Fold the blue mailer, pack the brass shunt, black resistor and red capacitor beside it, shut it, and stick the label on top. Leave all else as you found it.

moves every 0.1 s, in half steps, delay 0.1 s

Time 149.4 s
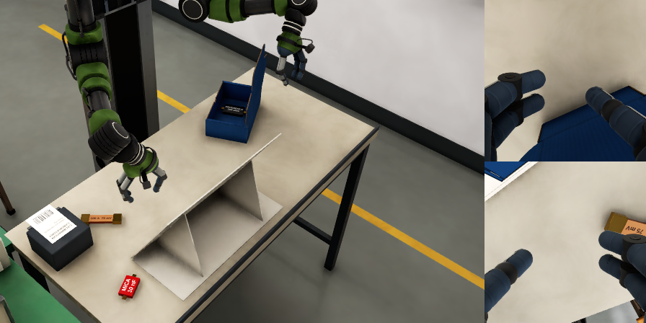C544 R440779496496600509407500463057t500462646i512537646m488537647e401719567 L547755606515598486432500427035t500526646i512475647m488475647e470719653

R447512380503528503500
R449512380503528503500
R451512379503528503500
R454512379503530503500
R455512378500530503500
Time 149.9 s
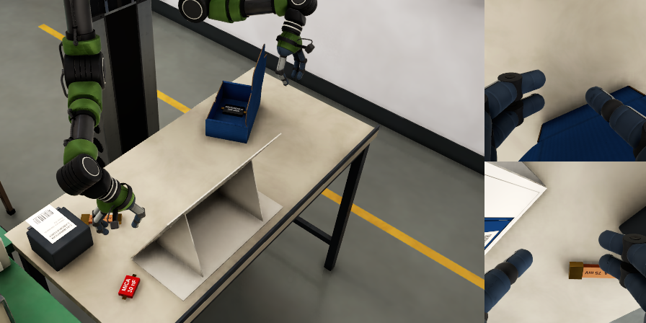C544 R429783469497599513401499484057t500462646i512537646m488537647e403715543 L547755606515598486432500427035t500526646i512475647m488475647e470719653

R459512379500532503500
R466512381497532503500
R480512391495532504500
R500512408493532504500
R534510444487526503500
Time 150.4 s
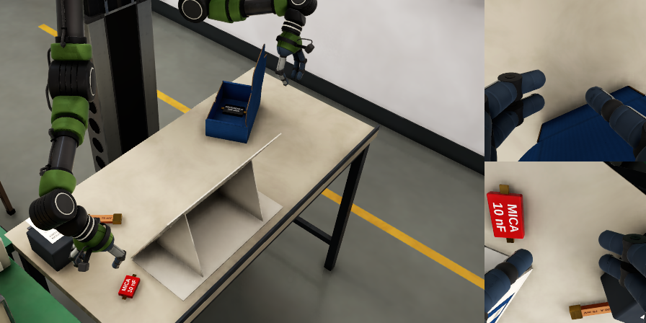C544 R423786443498599513400497509057t500462646i512537646m488537647e402704520 L546755606515598486432500427035t500526646i512475647m488475647e470719653

R564510482481522503500
R579518511481516503500
R576524521481512503500
R557534520486508502500
R536540514
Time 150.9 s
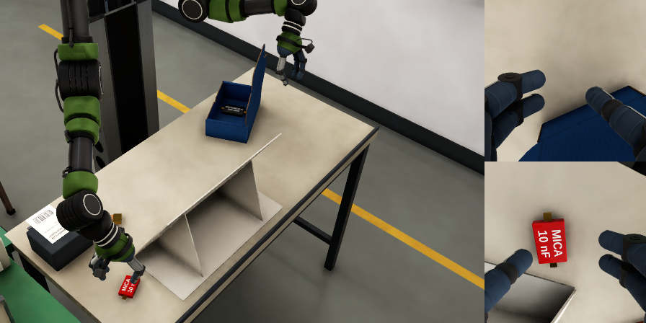C544 R437791442496600501402496521057t500462646i512537646m488537647e408707526 L547755607515598486432500427035t500526646i512475647m488475647e470719653

R517532507
R507516505497502500500
hold
R500498503
hold
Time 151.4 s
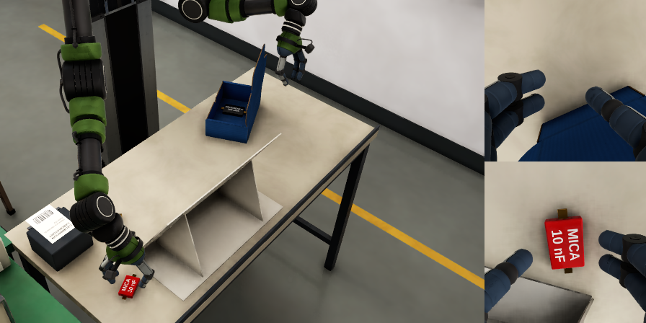C544 R439795442496600499403496523057t500462646i512537646m488537647e409707526 L546755606515598486432500427035t500526646i512475647m488475647e470719653

R500502503t500503500i500497500m500496500
R498522504t500505499
R497542505t500503500m500497500
R497544505t500506499i500496499m500496499
R498532504t500499500i500499500m500499500
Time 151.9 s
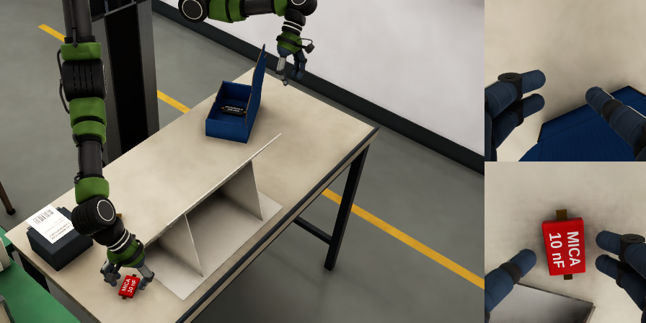C544 R439801443496600499403496523049t500467645i512533646m488533647e409705523 L546755606515598486432500427035t500526646i512475647m488475647e470719653

R498518504
Rm500501500
Rt500496501m500501500
R500506503t500496501
Rt500495501
Rt500502501i500496500m500496500
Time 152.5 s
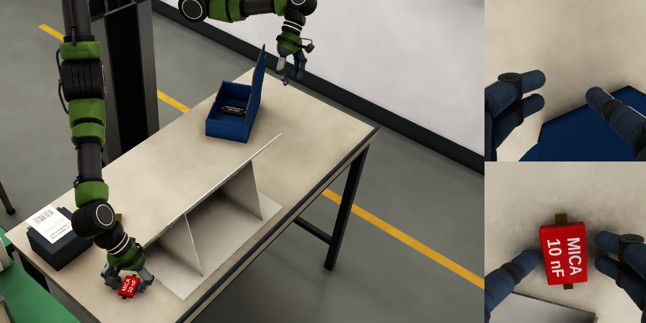C544 R439802443497600499403497523048t500468645i512533646m488533647e409704522 L546755607515598486432500427035t500526646i512475647m488475647e470719653

Rt500503501i500495500m500495500
Rt500503501i500495500m500495500
Rt500504501i500495500m500495500
Rt500504500i500495500m500495500
Rt500504500i500495500m500495500
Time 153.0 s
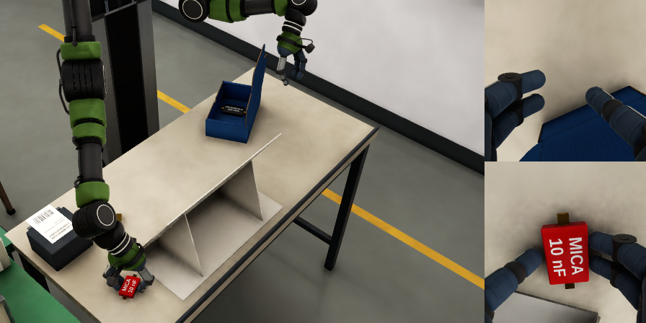C544 R440802443497600498403498523038t500471645i512526646m488526647e409704522 L547755607515598486432500427035t500526646i512475647m488475647e470719653

Rt500505500i500495500m500495500
Rt500501500i500495500m500495500
Rt500503499i500498499m500498499
Rt500509498i500494498m500494498
Rt500516496i500491497m500490497
Rt500517495i500490497m500489497
Ri500489497
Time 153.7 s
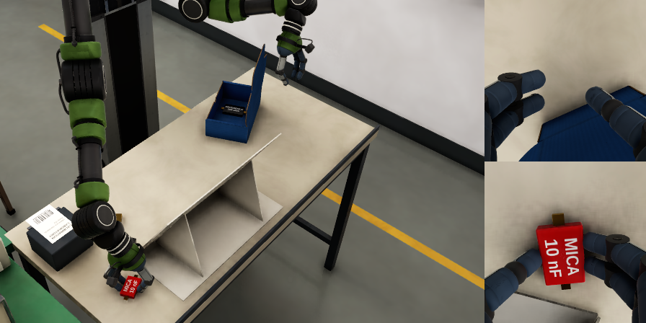C544 R440802443497600498403498523033t500473645i512523646m488522646e409704522 L547755606515598486432500427035t500526646i512475647m488475647e470719653

R497502505
R497496505
R497484505t500515496m500488497
R497468503
R498448501
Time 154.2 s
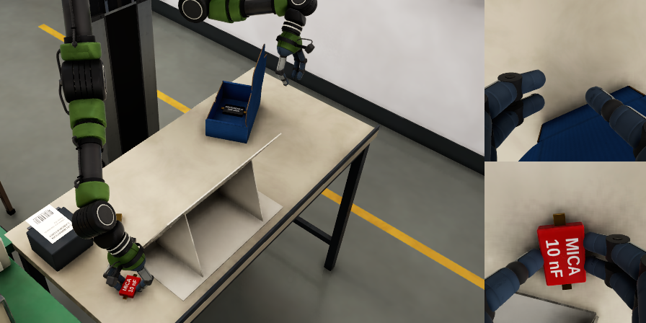C544 R439801443496600499403497523032t500474644i512523646m488523647e409706524 L546755606515598486432500427035t500526646i512475647m488475647e470719653

R500438503
R500450503
hold
hold
hold
